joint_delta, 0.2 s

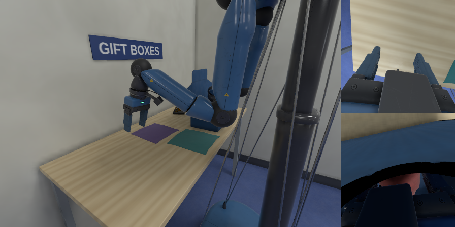R joints 38 6 80 -1 -82 -39, 395 -468 22, 4 -5 -100, 2 -100 5, 88. L joints 22 -3 129 1 -112 -22, 403 345 233, 21 8 -97, 1 -100 -8, 70. Torso joints 797. Base. Camera -65 743 471, 56 -77 -31, -82 -57 -4

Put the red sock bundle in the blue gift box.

R499496524499481501500 B500500500
